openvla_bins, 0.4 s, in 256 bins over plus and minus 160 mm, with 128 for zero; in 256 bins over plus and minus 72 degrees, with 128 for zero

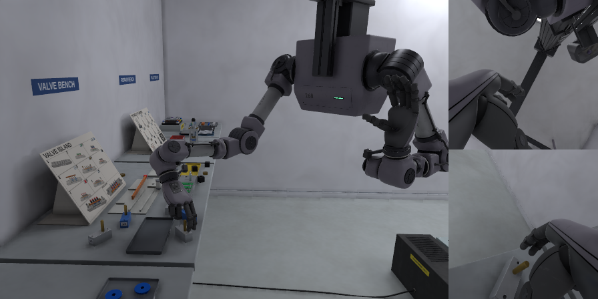R -135 238 1055, 0 97 25, 60 20 -77, 83, tips 15 -2 124, 25 96 126, 5 96 125, -11 40 66, -27 38 60. L 389 -128 796, -71 -53 -46, -57 82 -7, 96, tips 15 12 123, 26 -105 124, 5 -106 125, -16 -106 122, -40 -102 103. Base. Camera 545, 1 -97 -24

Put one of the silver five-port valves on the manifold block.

128 153 134 128 128 128 220 128 128 128 128 128 128 128 128 128 128 128 128 128 128 128 128 128 128 128 128 128 255 128 128 128 128 128 128 128 128 128 128 128 128 128 128 128 128 128 128
